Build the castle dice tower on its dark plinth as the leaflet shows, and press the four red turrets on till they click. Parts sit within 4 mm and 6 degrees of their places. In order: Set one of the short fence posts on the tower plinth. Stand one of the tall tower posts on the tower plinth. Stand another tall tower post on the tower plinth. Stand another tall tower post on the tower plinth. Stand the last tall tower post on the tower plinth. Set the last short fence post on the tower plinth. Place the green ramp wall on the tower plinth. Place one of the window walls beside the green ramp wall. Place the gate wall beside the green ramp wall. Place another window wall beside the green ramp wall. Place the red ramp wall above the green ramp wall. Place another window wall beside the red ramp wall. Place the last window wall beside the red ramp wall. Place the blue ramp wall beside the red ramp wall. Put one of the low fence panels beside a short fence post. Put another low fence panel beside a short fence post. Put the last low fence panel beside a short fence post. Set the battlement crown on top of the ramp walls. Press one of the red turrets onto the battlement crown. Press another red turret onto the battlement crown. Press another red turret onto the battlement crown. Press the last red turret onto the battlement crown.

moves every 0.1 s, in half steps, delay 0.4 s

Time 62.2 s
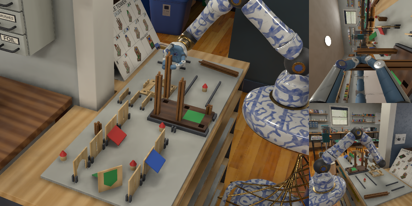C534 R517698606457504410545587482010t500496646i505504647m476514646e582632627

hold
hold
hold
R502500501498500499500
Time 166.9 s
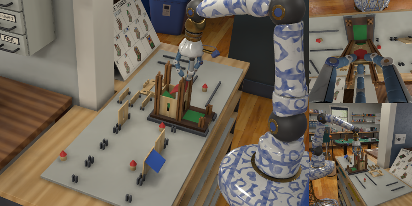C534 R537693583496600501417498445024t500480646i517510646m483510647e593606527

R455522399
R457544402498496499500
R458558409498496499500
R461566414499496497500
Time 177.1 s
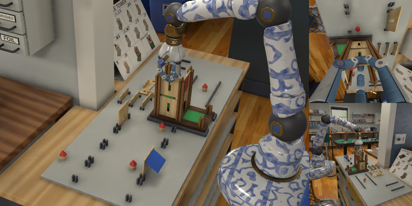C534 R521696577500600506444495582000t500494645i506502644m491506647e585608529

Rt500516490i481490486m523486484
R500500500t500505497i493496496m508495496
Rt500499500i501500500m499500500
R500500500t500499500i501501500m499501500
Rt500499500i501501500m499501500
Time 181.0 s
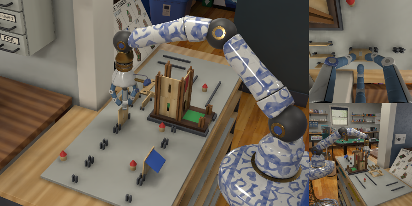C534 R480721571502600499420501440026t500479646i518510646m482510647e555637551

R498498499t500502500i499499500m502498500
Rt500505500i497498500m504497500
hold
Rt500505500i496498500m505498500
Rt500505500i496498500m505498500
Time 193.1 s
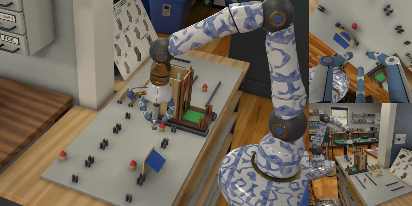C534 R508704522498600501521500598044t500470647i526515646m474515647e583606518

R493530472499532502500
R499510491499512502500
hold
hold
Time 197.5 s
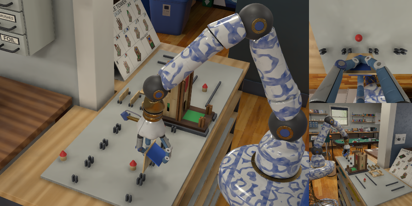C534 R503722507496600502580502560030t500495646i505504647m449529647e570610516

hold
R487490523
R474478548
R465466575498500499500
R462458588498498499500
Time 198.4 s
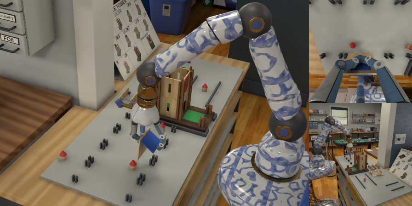C534 R497716518496600501580502560031t500495646i505504648m449529647e570611519

R488446598496498501500t500522486i472483476m531482495
R497444599
R505444598498498499500t500521486
R512444596498498499500
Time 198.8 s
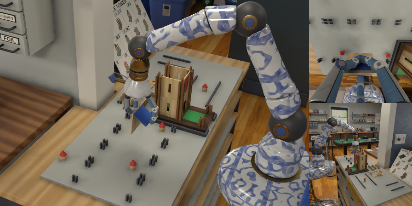C534 R491706538497600499579503561030t500496647i505504648m449529647e569614527

R521444595496500499500
R531444592496500499500e510512538
R541446587e517508536
R551446582498498499500
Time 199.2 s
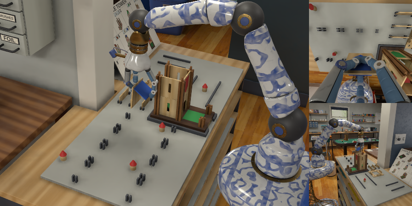C534 R491694559497600496578505562030t500496646i505505647m449529647e569616534

R562450575
R569458567498498499500
R566474553t500518488i475483480m527485497
R555490537t500515491i479486484m521488498
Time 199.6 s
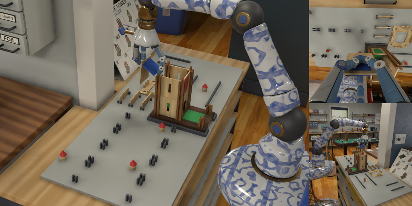C534 R498682578497600494578506562030t500496646i505505647m449529647e571618542

R532498518
hold
hold
hold
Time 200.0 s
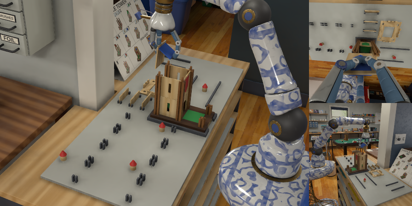C534 R511675591497600492577507563030t500496646i505505648m449529647e576618545

R500500500
hold
hold
R502504505498502499500
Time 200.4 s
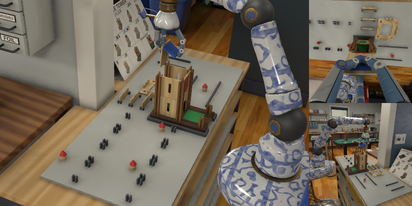C534 R514675592497600493577507563031t500496646i505505648m449529647e579617545

R504508508496504499500
R504514508
R501518503
R500518500
R500516500
R500510500
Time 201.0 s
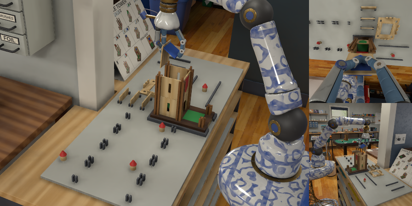C534 R515676593498600491578507562031t500496646i505505648m449529647e578617546

R500504500
hold
hold
hold
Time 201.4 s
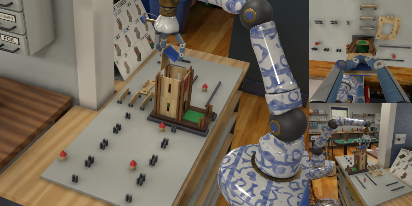C534 R515680594498600491578507562031t500496646i505505648m449529647e578618547

R501500498
R501502498
R500508500
R500510500
R501510503
R501508503
R501508503
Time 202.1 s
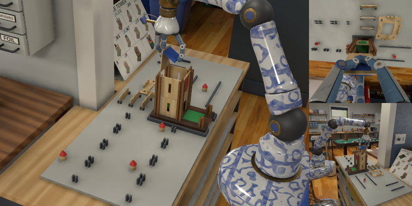C534 R515680593498600491578507562031t500496646i505505648m449529647e578618546

R499510502
R500510500
R501508498
R501504498
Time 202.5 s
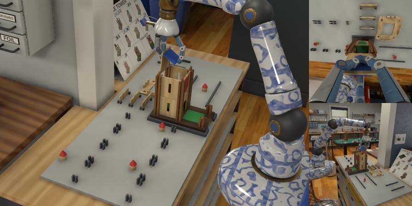C534 R515683594498600491578507562031t500496646i505505648m449529647e578618547

hold
hold
hold
R498516495512498496500
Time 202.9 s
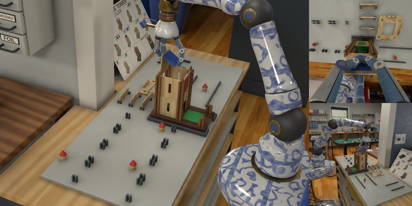C534 R515685594498600491578507562031t500496646i505505648m449529647e578618547

R493532489520498492500
R495546490515500493500t500516490i478485483m523487498
R499554497t500518488i476484480m527485497
R499558502t500517490i477485482m524487498
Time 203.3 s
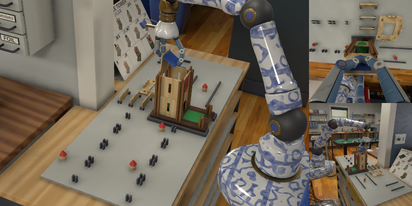C534 R515685594498600492578507562031t500496646i505505648m449529647e578618547

R500554500t500518489i476484481m526485497e500508513
R501542498t500520487i474483478m530484496e502506511
R500528500t500515491i479486484m522488498
R500512500
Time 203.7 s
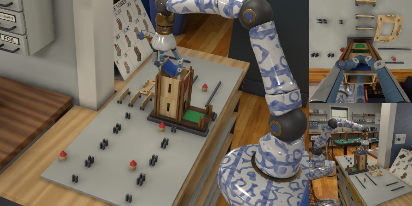C534 R514696593502600501578498562030t500496646i505505648m449529647e577617544

R500504500502500501500
Rt500517490i477484482m525486498
Rt500519488i475483479m528484497
Rt500505495i490492492m503498501
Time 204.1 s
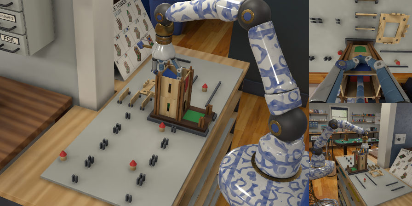C534 R514703592502600501578498562030t500496646i505505648m449529647e577618546

Rt500493499i507502500m491505499
Rt500492500m489506498
Rt500490501i506502500m488507497
Ri505502500m495503500
Rt500496501m501500501
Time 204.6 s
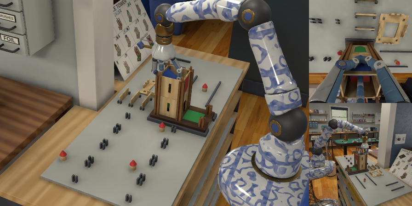C534 R514703592502600501578498562031t500496646i505505647m448529647e577618546

Rm505498502
hold
hold
hold
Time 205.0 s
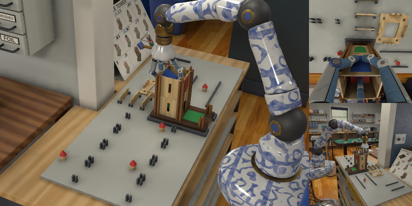C534 R514704592502600501578498562051t500486646i511507647m437536645e577618546

R500472500t500495500i505503500m505497500
R498444499500498500500m509495500
R498422499499488502500m510494500
R496414501499474502500m510494500
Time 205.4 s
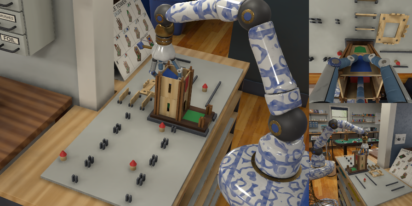C534 R514704592502600501578498562050t500484647i513508647m441534647e577618546

R484418509501446503500m510494500
R466436518503420503500m510494500
R452474527503408503500m510494500
R446512532506406502500m510494500e473544546
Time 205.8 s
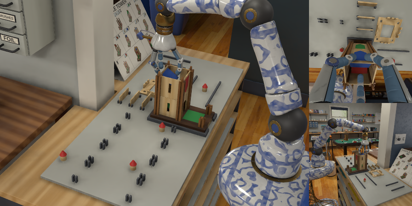C534 R514692593501600501574498567050t500480647i517510647m450529647e578616544

R449536529508406503500m510494500
R455544526507408505500m511494500
R460548524509408503500m511494500
R461552526511408504500m511494500
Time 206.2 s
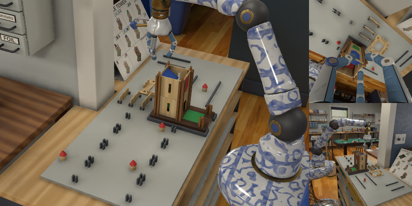C534 R506681597497600502527498596041t500479647i518510647m461522647e575619547

R460556524512408502500t500501499i499499499m503499499
R459564526512408502500t500504498i494497497m504498498
R454576528512416502500t500499500i501500500m505497500
R449586531512430502500i502501501
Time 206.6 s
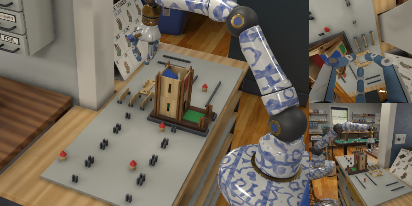C534 R496691602492600504460493591032t500479647i518510647m474515647e571628555

R446596532508460501500
R449600529504486501500
R460590522
R474570514
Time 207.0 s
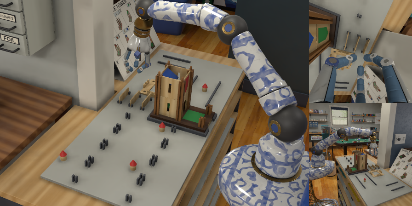C534 R487705608487599505414487550025t500481646i516509646m479512646e566638562

R487540508
hold
R502500501500500500500
hold
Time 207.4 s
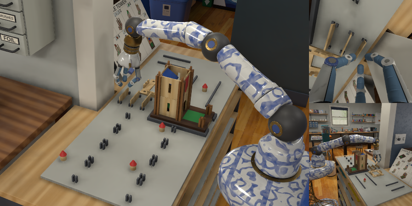C534 R478725613486599506409485538026t500479646i518510647m482511647e555655565

R500498500
hold
hold
R500500500
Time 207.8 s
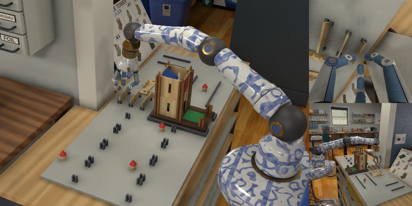C534 R477728614486599506409485538026t500479646i518510647m482511647e553659565

R500502500
R499518504
R496534505499500497500
R496540505
R497534501
R500520500
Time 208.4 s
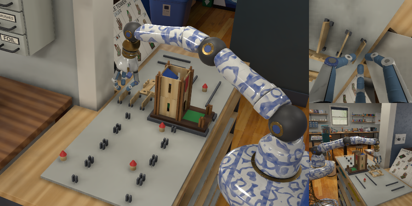C534 R477728614486599506409485539026t500479646i518510647m482511647e553660565

hold
hold
hold
Rt500502500i497498500m503498500e507504505
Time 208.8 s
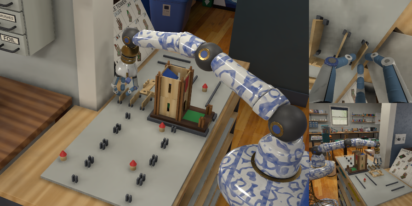C534 R476736615488599505409487539026t500479646i518510647m482511647e551665566

R503498499t500505500i495497500m505497500
hold
Rt500505500i495497500m505497500
Rt500505500i495497500m505497500
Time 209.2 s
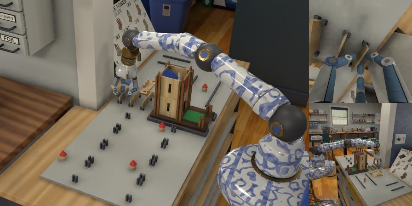C534 R476737615487599505409486539026t500479646i518510647m482511647e551665566

Rt500505500i495497500m505497500
Rt500505500i495497499m505497499
R500500500t500503500i494497499m505497499
Rt500499500m505497500
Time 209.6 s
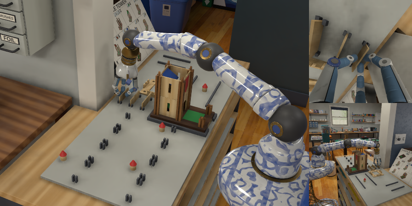C534 R476736614487599505409486539016t500484646i514508647m487508647e552665567

Ri495497500m505497500
Rt500507497i494496496m506496496
R500498500t500517492i484490488m516490487
R500488500t500524486i475485477m525485477
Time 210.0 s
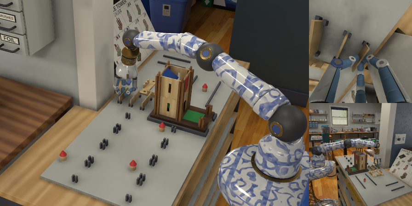C534 R476736614487599505409486539006t500488647i509505647m492505647e552665567

R500474500t500524485i474484476m526484476
R500458500i474485477m525485477
R500452500i475485478m525485478
R501468498
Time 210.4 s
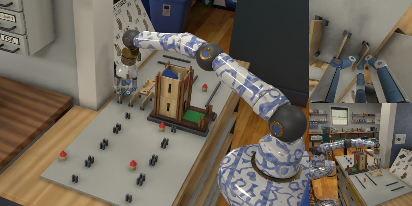C534 R476736614488599505409486539001t500488647i506504647m494504647e552665567

R501488498
hold
hold
R507468498
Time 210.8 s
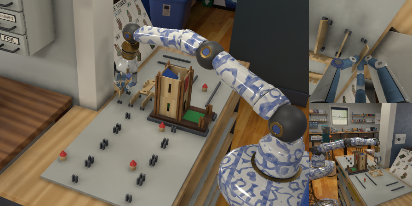C534 R476729615487599505409486539000t500489646i505503645m495503645e552663565

R515436493498500499500
R534410482
R549402475496500499500
R562400469
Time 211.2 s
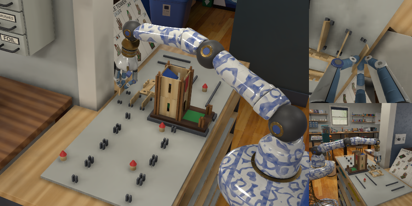C534 R477727614488599505409486539000t500489646i505503645m495503645e552662565

R570406465494498498500
R575412461495498496500
R581416459495500496500e576424476
R586424456495500496500
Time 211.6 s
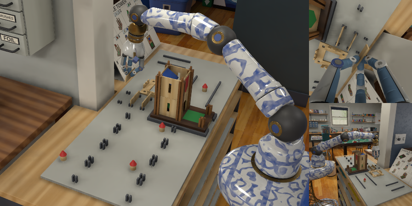C534 R484708611488599504409487539000t500489646i505503645m495503645e559649565

R590430456495500496500
R593436453495500496500
R598444452493500495500
R602456452
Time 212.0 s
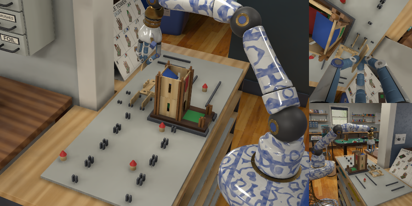C534 R500690602489599502409489539000t500489646i505503645m495503645e575630560

R605472449493500495500
R606494447493498495500e556454409
R603516450493498495500e539462403
R595546455e518472409
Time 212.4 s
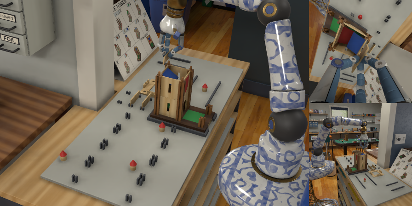C534 R520678593491600499408492539000t500489646i505503645m495503645e591615549

R582572461495500496500
R564594470495500496500
R548606479495500496500
R532612488
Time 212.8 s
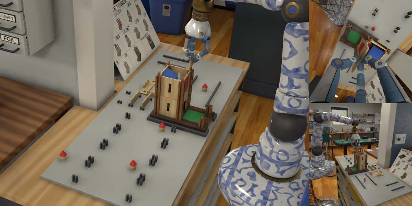C534 R542678582492600496408495539000t500489646i505503645m495503645e603605529

R520612492496500499500
R511598498
R504576499
R501540498
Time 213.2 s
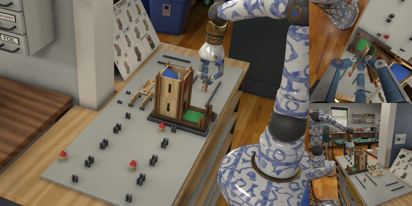C534 R555698576494600493408498539000t500489646i505503645m495503645e603603520

R501512498
R500500500
hold
hold
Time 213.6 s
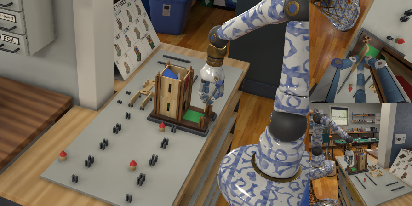C534 R557717575495599491408499539000t500489646i505503645m495503645e606606532

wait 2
R498506499498502499500
R497514501496504499500e504508525
R497512501e505508521
hold
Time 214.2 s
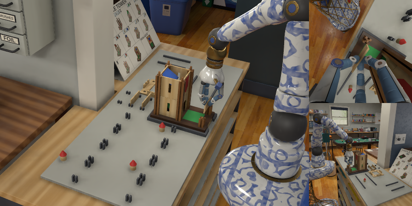C534 R557718575495600492408498539000t500489646i505503645m495503645e605606533

hold
hold
hold
hold
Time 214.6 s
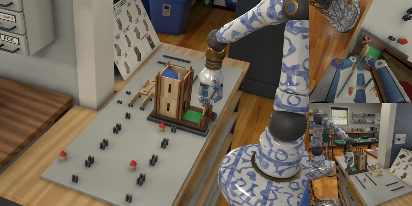C534 R556720575495599490409500541000t500489646i505503645m495503645e606608537

R501502498
R501506498
R500510500
R499510502
R501508503
R501508503
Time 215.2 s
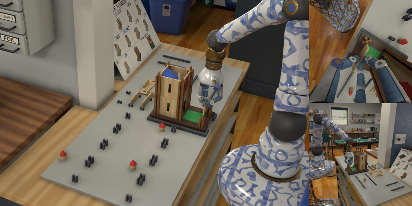C534 R556720575495599490409500541000t500489646i505503645m495503645e606608537

R502510501
R500510500
R499508497
hold
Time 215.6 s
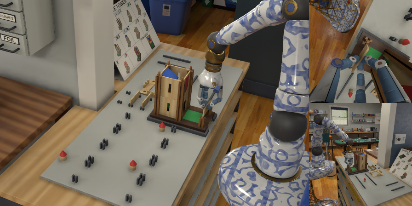C534 R556722575495599490409500541000t500489646i505503645m495503645e606608538

R500502500
hold
hold
R499514497510500495500
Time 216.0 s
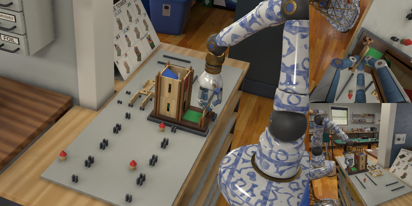C534 R556724575495599490409500541000t500489646i505503645m495503645e606609540

R496530492520500490500
R496532494515500493500
R499524497
R502514501
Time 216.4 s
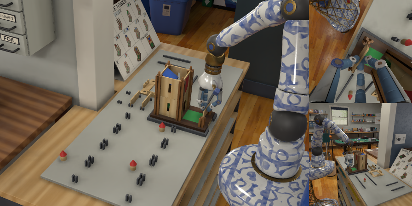C534 R556724575495599491409500541000t500489646i505503645m495503645e606609540

hold
R498502499
hold
Rt500518490i480488485m520488485
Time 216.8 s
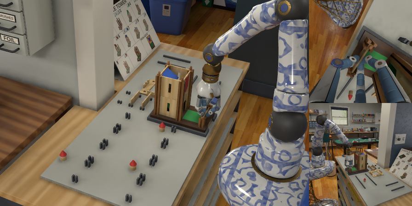C534 R556731574500600499409500541000t500490646i505503645m495503645e602609540

R500500500t500506497i493496496m507496496
Rt500499500i501500500m499500500
Rt500499500i501500500m499500500
R498500499t500499500i501500500m499500500
Rt500498499i501501499m499501499
Rt500496499i505502499m495502499
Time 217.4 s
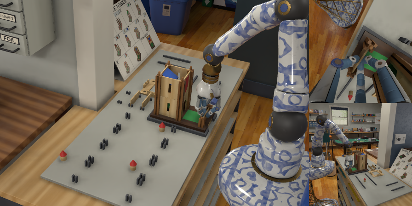C534 R556730574500600499409500541001t500489646i506504646m494504646e602609540

Rt500495500i506503500m495503500
Rt500497501m495502501
R500494500t500498500i505503501m495503501
R500470500t500497500i506503501m494503501
